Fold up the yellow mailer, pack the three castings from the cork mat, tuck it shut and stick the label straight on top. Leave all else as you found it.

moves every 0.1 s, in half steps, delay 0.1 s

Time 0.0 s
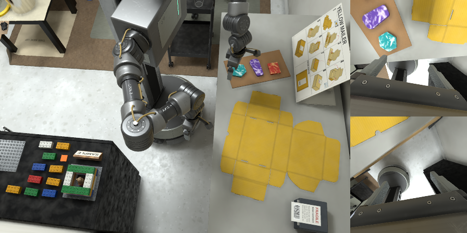C565 R498795367500600500457500410110e453710330 L550788438500600500457500410110e549675486

hold
R500496500 L500496500
R500488500e500488500 L500488500e500488500
R500476500e500476500 L500476500e500476500
R499464502e502464501 L500464500e501464498
R499456502e500456500 L499456502e500456500
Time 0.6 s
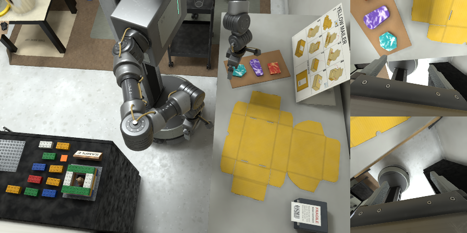C565 R498792367500600500457500409110e453708330 L550785438500600500457500410110e549672487

R499446502e500450500 L499446502e499448504
R500442500e497448501 L499444502e499448504
R500448500e498452499 L500448500e499452502
R500454500e500454500 L500454500e500454500
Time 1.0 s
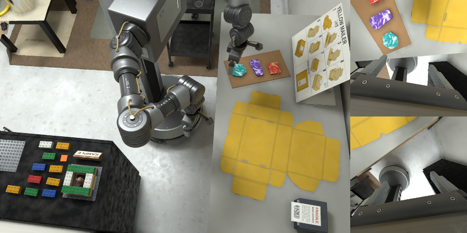C565 R498781367500600500457500409110e453696330 L550774438500600500457500410110e549660487

R500456500e500454500 L500456500e500454500
R500454500e500454500 L500456500e500454500
R500452500e500454500 L500454500e500454500
R499454502e500454500 L500452500e500454500
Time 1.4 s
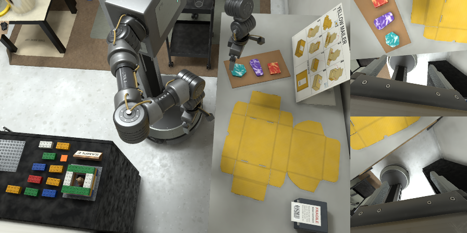C565 R498773367500600500457500409110e453689330 L550766438500600500457500410110e549653487

R499454502e500454500 L499454502e500454500
R500454500e500454500 L500454500e500454500
R500456500e500456500 L500456500e500456500
R500458500e500458500 L500458500e500458500
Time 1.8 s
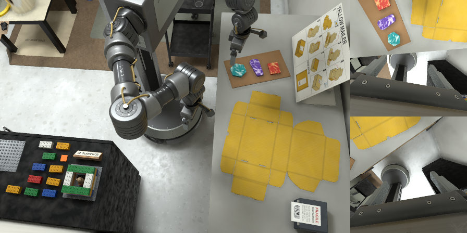C565 R498763367500600500458500409110e453679330 L550756438500600500457500410110e549644487

R500458500e502458501 L499458502e500458500
R500456500e500458500 L499456502e500456500
R500456500e500456500 L500456500e500456500
R499458502e500458500 L500458500e501458498
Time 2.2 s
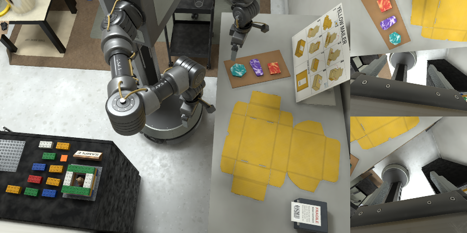C565 R498755367500600500458500409110e453671330 L550748438500600500457500410110e549635487

R500464500e502460501 L500464500e501460496
R500470500e504464499 L502470501e504466495
R500482500e503478499 L500482500e503480497
Le502492501
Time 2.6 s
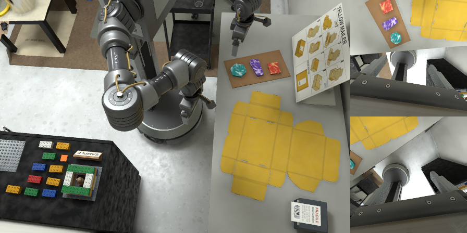C565 R498747367500600500457500409110e453663330 L550740438500600500457500410110e549627486

hold
hold
hold
hold
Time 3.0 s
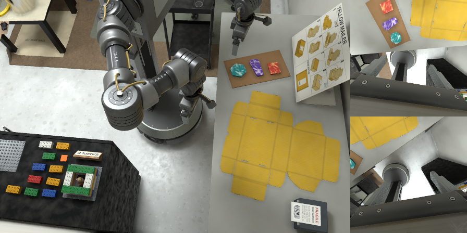C565 R498746367500600500457500409110e453662330 L550739438500600500457500410110e549626486

R529524520492472493488e550484516
R558548537481444488477e601478532
R575562549476426484500e627494544
R576560551476426484476
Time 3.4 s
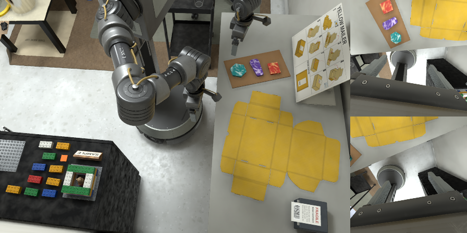C565 R505753371506600493480494402092e463660333 L549739438500600500457500410110e549626486

R576562551476426484500 L503500503
R572562550476426482488
R570560549478426483500
R572560550476426482489
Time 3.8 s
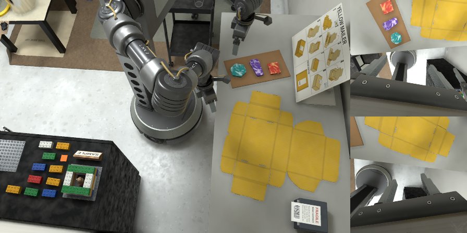C565 R520765381523596484529477407063e484667341 L550739438500600500457500410110e549626487

R574560553476426482500e550568533
R577560556476426482488
R575560555476428484500
R570556551478430485500
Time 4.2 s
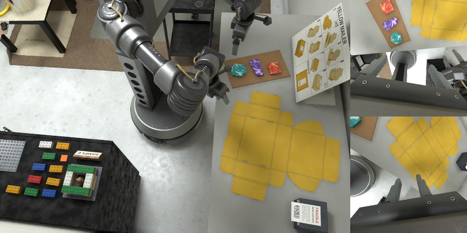C565 R535777391541590485566459437040e495680348 L550739438500600500457500410110e549626487

R544536533487454489500
R519514512494480494500
hold
R499498502501500498500
